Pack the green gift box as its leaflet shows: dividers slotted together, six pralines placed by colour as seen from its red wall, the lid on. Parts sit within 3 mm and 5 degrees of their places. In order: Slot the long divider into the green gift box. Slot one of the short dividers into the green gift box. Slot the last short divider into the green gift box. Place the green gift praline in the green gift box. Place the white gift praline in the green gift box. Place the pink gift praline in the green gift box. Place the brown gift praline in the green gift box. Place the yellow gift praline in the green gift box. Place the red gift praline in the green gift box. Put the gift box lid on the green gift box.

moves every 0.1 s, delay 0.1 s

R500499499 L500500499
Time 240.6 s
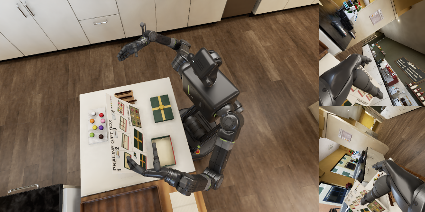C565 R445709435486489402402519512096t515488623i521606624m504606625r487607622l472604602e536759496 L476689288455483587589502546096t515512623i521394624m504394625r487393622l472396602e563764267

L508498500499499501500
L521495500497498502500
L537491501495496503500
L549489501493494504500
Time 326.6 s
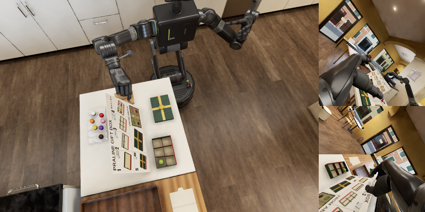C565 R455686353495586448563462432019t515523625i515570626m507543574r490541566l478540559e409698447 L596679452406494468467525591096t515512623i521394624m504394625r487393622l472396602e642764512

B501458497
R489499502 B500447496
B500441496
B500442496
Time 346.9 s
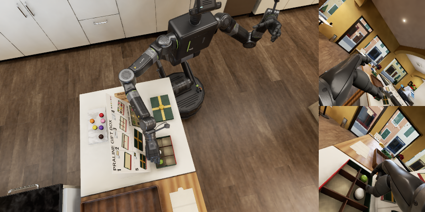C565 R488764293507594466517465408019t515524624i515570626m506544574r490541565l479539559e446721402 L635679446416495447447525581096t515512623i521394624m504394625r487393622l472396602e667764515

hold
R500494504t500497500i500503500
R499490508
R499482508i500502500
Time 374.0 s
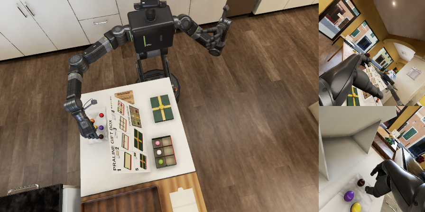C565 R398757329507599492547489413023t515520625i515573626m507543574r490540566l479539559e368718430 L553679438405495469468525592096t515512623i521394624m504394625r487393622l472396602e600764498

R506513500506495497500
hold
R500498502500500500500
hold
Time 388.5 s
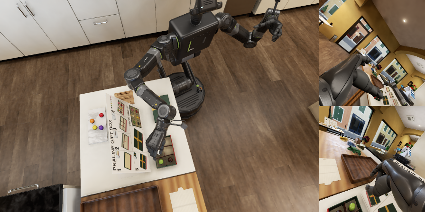C565 R489722291497587451448456427019t515524625i515570626m506544574r490540566l479539559e457710395 L637679446416495446447525581096t515512623i521394624m504394625r487393622l472396602e668764515

R470447499496498505500e494485506
R469448498498498505500e496485505
R469451498499498505500e501485502
R471460498500499504500
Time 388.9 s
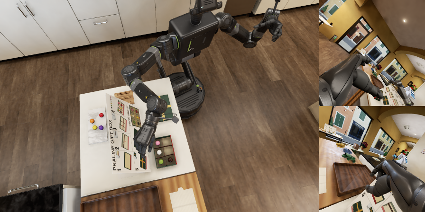C565 R478703290493584446453450428019t515524625i515570626m506544574r490540566l479539559e455705397 L637679446416495446447525581096t515512623i521394624m504394625r487393622l472396602e668764515

R475470499500499503500
R485484500
R493492500499500501500
hold
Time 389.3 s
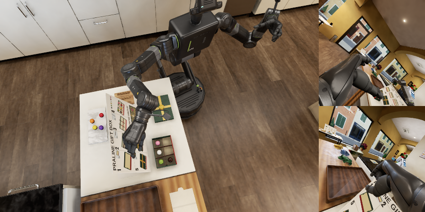C565 R469693289491584446456448427019t515524625i515570626m506544574r490540566l479539559e455701397 L637679446416495446447525581096t515512623i521394624m504394625r487393622l472396602e667764515

hold
hold
hold
B499500499
B493496490
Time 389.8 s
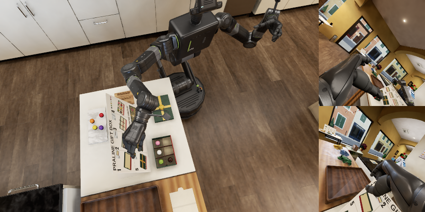C565 R469693289490584446456448427019t515524625i515570626m506544574r490540566l479539559e455701397 L637679446416495446447525581096t515512623i521394624m504394625r487393622l472396602e668764515

B481488474
B467481456
B456476443
B450473435
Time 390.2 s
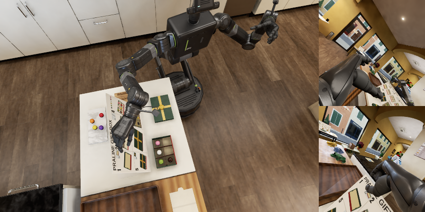C565 R451693298486584447451447430019t515524625i515570626m506544574r490540566l479539559e442701408 L628680444412494452452524584096t515512623i521394624m504394625r487393622l472396602e662764512

B451474436
R504499499 B458477444
B468483457
B482490475
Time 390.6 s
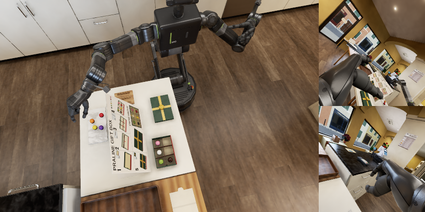C565 R395693333478584450439448440019t515524625i515570626m506544574r490540566l479539559e409701441 L596679445405495469468525591096t515512623i521394624m504394625r487393622l472396602e644764504

B494494492
B500487502
B501474504
B501459504
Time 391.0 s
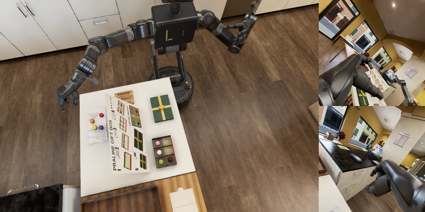C565 R385692342475583451437447443019t515524625i515570626m506544574r490540566l479539559e401701449 L590680445404494472472525593096t515512623i521394624m504394625r487393622l472396602e638764502

B500449505
B500444506
B500444506
B500449505
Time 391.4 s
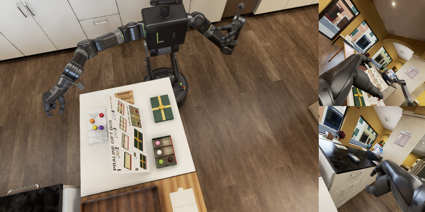C565 R366693336476584451437448442019t515524625i515570626m506544574r490540566l479539559e383701444 L570679442404495471471525592096t515512623i521394624m504394625r487393622l472396602e619764500

B500458504
B500469503
B501483502
hold
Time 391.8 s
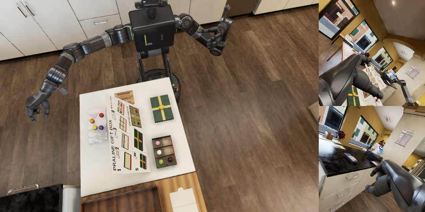C565 R351693330477584450438448441019t515524625i515570626m506544574r490540566l479539559e366701439 L553679439405495470470525592096t515512623i521394624m504394625r487393622l472396602e601764498

hold
hold
hold
hold
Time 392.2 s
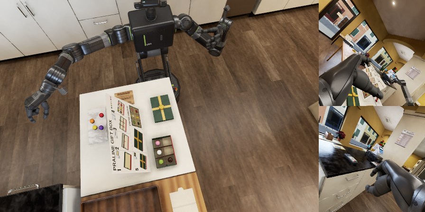C565 R352692330476583450439447441019t515524625i515570626m506544574r490540566l479539559e365701438 L554680439405494470469525592096t515512623i521394624m504394625r487393622l472396602e600764498

hold
hold
hold
hold
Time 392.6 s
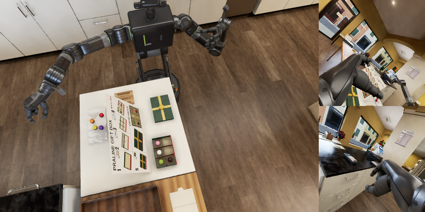C565 R351693330477584450438448441019t515524625i515570626m506544574r490540566l479539559e365701438 L553679438405495470470525592096t515512623i521394624m504394625r487393622l472396602e600764498

hold
hold
R504507502500499500500t500498500i500502500
R507518502500498501500t500497500
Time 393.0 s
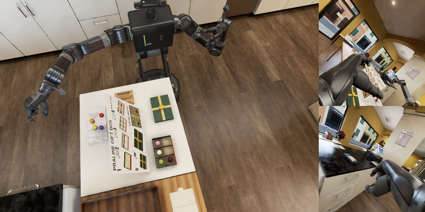C565 R351693330476584450438448441019t515524625i515570626m506544574r490540566l479539559e365701438 L553679438405495470469525592096t515512623i521394624m504394625r487393622l472396602e600764498

R510536503501497501500
R511549503501497501500
R512557505501497500500
R514559506501497500500
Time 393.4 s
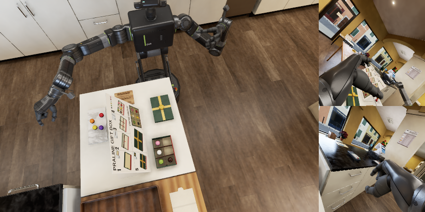C565 R355708330477584450441447439022t515521625i515572626m506544574r490540566l479539559e362707441 L553679438405495470469525592096t515512623i521394624m504394625r487393622l472396602e600764498

R520557509503497498500e491513511
R526553511505497496500e494509508
R532549513508497493500e497506504
R534547514510497492500e500506499
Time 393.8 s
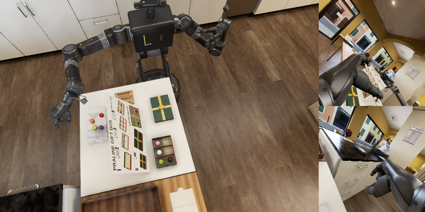C565 R363730334481586453442452434023t515521625i515572626m506544574r490540566l479539559e358712446 L553679438405495470469525592096t515512623i521394624m504394625r487393622l472396602e600764498

R537544514513497491500
R538543514516497490500
R538541514518497489500
R537541513518497489500
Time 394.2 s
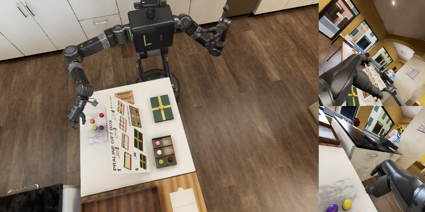C565 R377747339494595469440471425023t515521625i515572626m506544574r490540566l479539559e358715445 L553679439405495470469525592096t515512623i521394624m504394625r487393622l472396602e601764497

R530535511516498491500
R522527508513498494500
R511515505508499497500
R505506502
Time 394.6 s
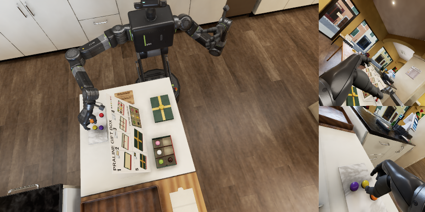C565 R387760344504599488440493420023t515521625i515572626m506544574r490540566l479539559e361716440 L553679438405495470469525592096t515512623i521394624m504394625r487393622l472396602e601764497

hold
hold
hold
R499504501
R498509500
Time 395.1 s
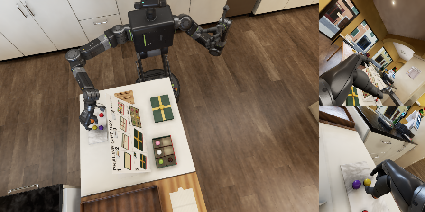C565 R388761344505599489440494420023t515521625i515572626m506544574r490540566l479539559e362717439 L553679438405495470469525592096t515512623i521394624m504394625r487393622l472396602e601764497

R498513500
R499512500
R500511501
R500509501e499499502
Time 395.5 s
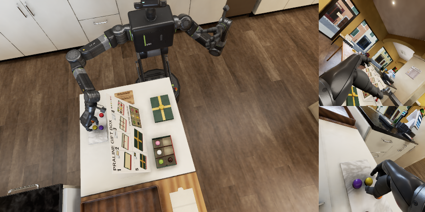C565 R387766344505599489440494420023t515521625i515572626m506544574r490540566l479539559e362718439 L553679438405495470469525592096t515512623i521394624m504394625r487393622l472396602e601764498

R500506501
hold
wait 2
Rt501507500i500493500
hold
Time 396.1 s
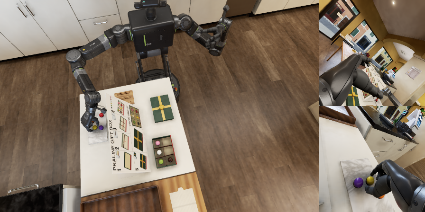C565 R387769344505599489440494420022t515521625i515572626m506544574r490540566l479539559e362718439 L553679438405495470469525592096t515512623i521394624m504394625r487393622l472396602e600764498

Rt500507500i500493500
Rt500506500i500493500
Rt500504499i500494499
Rt500508498i501491497m500500497r500500497l500500498
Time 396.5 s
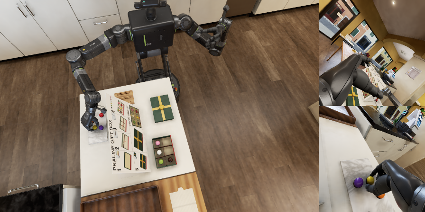C565 R387769344505599489440494420014t515527625i515566627m506544574r490540566l479539559e362718439 L553679438405495470469525592096t515512623i521394624m504394625r487393622l472396602e600764498

R500496501
R500490501t501511497i502490497m500500497r500500497l500500497
R500480501499500500500t501511498m500500497r500500497
R499471500498500500500i501490498m500500497r500500497l501501498
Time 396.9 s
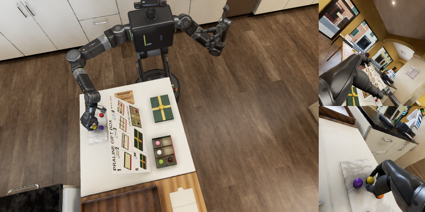C565 R387767344505599489440494420012t515527625i516564626m506544571r490540563l479540556e362717439 L553679438405495470469525592096t515512623i521394624m504394625r487393622l472396602e600764498

R494461498494500502500m500500497r500500497l501501498
R486454495489502506500
R479448492484503508500m500500497r500501498l500500498
R476446491482503509500
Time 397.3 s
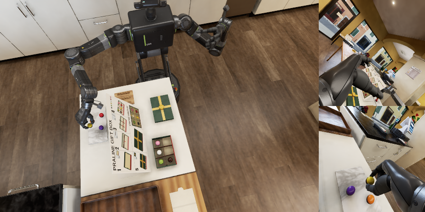C565 R384752342500598479440484422012t515527625i515564626m506544568r490540560l479540554e361715441 L553679438405495470469525592096t515512623i521394624m504394625r487393622l472396602e600764498

R476446490483503509500e495491508
R477447490485503508500m500501498r499501499l500501499
R478446489487503508500
R479446489489503507500
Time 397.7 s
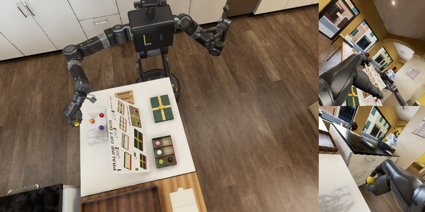C565 R374732337489591459440461430013t515527625i515564626m506545565r490541558l479541553e359712444 L553679439405495470469525592096t515512623i521394624m504394625r487393622l472396602e600764498

R482443489491503505500
R484442490493503503500
R490440492495503502500e511482487
R497439493e516478485
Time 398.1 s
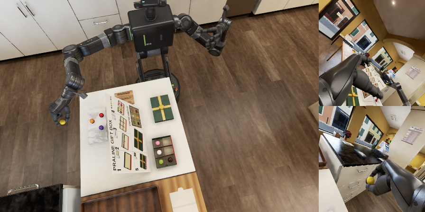C565 R367711332482585450440451437013t515527625i515564626m506545564r490542558l478541552e361709442 L553679438405495470469525592096t515512623i521394624m504394625r487393622l472396602e600764498

R507445496498501499500e517477484
R514457500499501498500e515482487
R515473503e510488492
hold
